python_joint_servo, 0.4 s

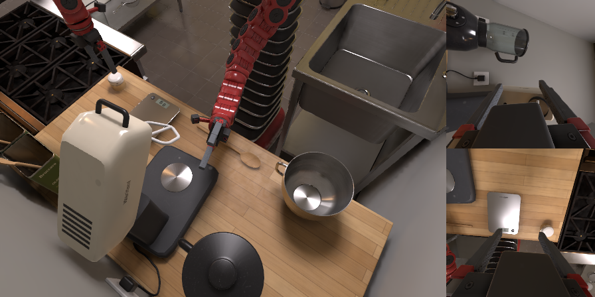R joints -52 34 33 4 -13 -37 -19, 655 -169 269, 0 0 -100, 0 -100 0, 80. L joints 38 4 -19 15 -33 13 98, 719 303 241, 83 36 42, -47 7 88, 80. Torso joints 827. Camera 953 555 890, -37 -31 -88, -58 81 -4
right.servo_j([-0.904, 0.601, 0.582, 0.072, -0.231, -0.648, -0.335])
right.gripper.move(0.080)
left.servo_j([0.659, 0.062, -0.337, 0.262, -0.569, 0.223, 1.702])
left.gripper.move(0.080)
torso.move(0.827)

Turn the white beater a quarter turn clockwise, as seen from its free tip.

right.servo_j([-0.903, 0.602, 0.580, 0.072, -0.231, -0.648, -0.333])
left.servo_j([0.562, 0.068, -0.278, 0.217, -0.614, 0.350, 1.642])
